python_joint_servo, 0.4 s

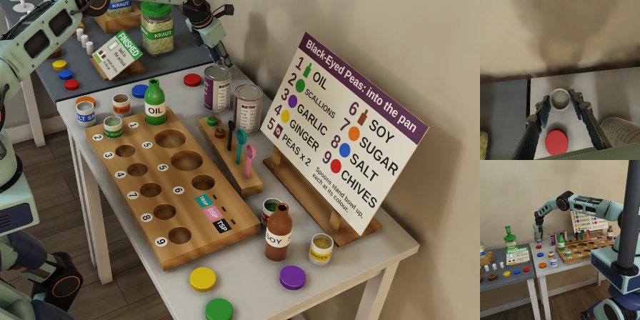R joints -36 72 -22 44 17 42 13, 756 341 53, 43 8 -90, 17 -99 -1, 45. Torso joints 352. Base. Camera 21 -940 951, 41 64 -65, 86 -50 5
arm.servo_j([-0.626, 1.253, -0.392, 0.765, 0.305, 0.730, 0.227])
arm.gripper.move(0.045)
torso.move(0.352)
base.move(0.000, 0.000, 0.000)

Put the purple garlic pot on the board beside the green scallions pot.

arm.servo_j([-0.661, 1.193, -0.447, 0.827, 0.357, 0.747, 0.210])
arm.gripper.move(0.041)
